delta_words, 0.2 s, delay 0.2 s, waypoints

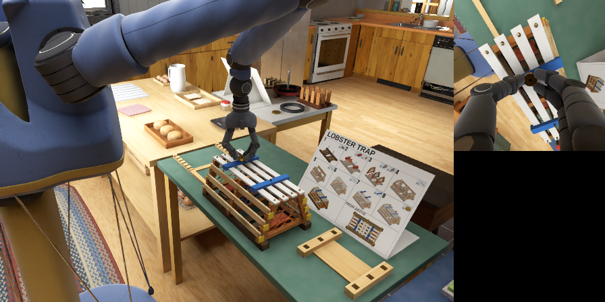R 61 593 1145, 4 100 1, 100 -4 6, 17, tips 0 -21 176, 15 18 178, -15 19 177. Camera 1575, 1 45 89, 100 -1 0

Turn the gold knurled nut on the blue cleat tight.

R right 0 cw 22 close 17t500526489i500482493m500481493
